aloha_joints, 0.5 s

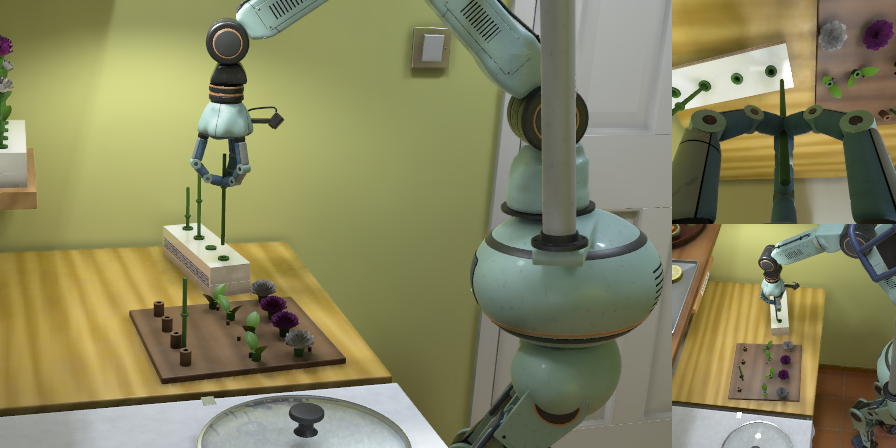R joints -24 31 88 -3 54 -70, 490 227 203, 0 0 -100, -10 100 1, 1, tips 0 -9 132, 7 4 132, -8 5 132. Torso joints 286. Base. Camera -255 1771 661, 31 -90 -29, -94 -34 6
[-0.426, 0.540, 1.539, -0.057, 0.950, -1.213, 0.01, 0.000, -0.009, 0.132, 0.007, 0.004, 0.132, -0.008, 0.005, 0.132, 0.286, 0.000, 0.000, 0.000]

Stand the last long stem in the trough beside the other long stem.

[-0.298, 0.636, 1.360, -0.044, 1.025, -1.350, 0.00, 0.000, 0.001, 0.125, -0.006, -0.004, 0.121, 0.005, -0.003, 0.121, 0.286, 0.000, 0.000, 0.000]
